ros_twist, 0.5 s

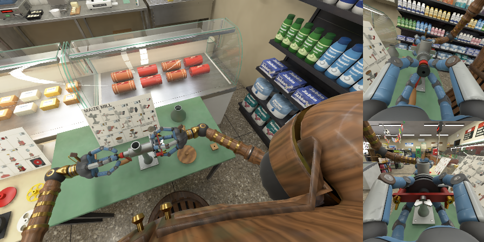R 458 -3 190, 0 100 0, 71 0 -71, 72, tips 0 -45 178, 46 0 178, 0 47 178, -46 0 178. L 458 218 189, 0 -100 0, -54 0 84, 41, tips 0 30 179, 30 0 179, 0 -30 179, -30 0 179. Base. Camera 101 -24 900, 53 -19 -82, -34 -94 0

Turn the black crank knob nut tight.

right_twist: {linear: {x: 0.000, y: 0.000, z: 0.000}, angular: {x: 0.00, y: 0.00, z: 0.00}}
right_gripper: {position: 0.058}
right_thumb: {thumb_x: 0.000, thumb_y: 0.000, thumb_z: 0.000}
right_index: {index_x: 0.000, index_y: 0.000, index_z: 0.000}
right_middle: {middle_x: 0.000, middle_y: 0.000, middle_z: 0.000}
right_ring: {ring_x: 0.000, ring_y: 0.000, ring_z: 0.000}
left_twist: {linear: {x: 0.000, y: 0.000, z: -0.001}, angular: {x: 0.01, y: 2.07, z: -0.01}}
left_gripper: {position: 0.040}
left_thumb: {thumb_x: 0.000, thumb_y: 0.000, thumb_z: 0.000}
left_index: {index_x: 0.000, index_y: 0.000, index_z: 0.000}
left_middle: {middle_x: 0.000, middle_y: 0.000, middle_z: 0.000}
left_ring: {ring_x: 0.000, ring_y: 0.000, ring_z: 0.000}
cmd_vel: {linear: {x: 0.000, y: 0.000}, angular: {z: 0.000}}
